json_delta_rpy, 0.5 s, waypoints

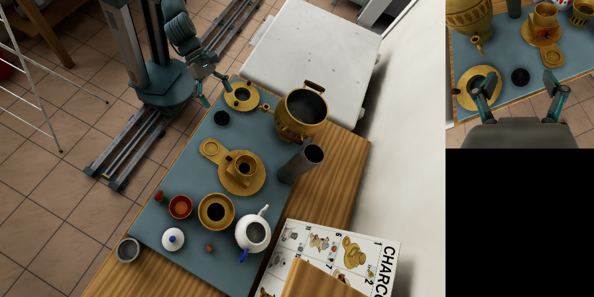R 588 -417 108, 77 -27 -58, -33 -94 -1, 86. Camera 746 -832 718, -10 39 -91, 88 47 11

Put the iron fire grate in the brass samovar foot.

{"arm": {"position": {"x": 20.3, "y": -6.9, "z": -40.1}, "rotation": {"roll": -0.4, "pitch": 0.3, "yaw": 0.0}, "grip": 0.48}}
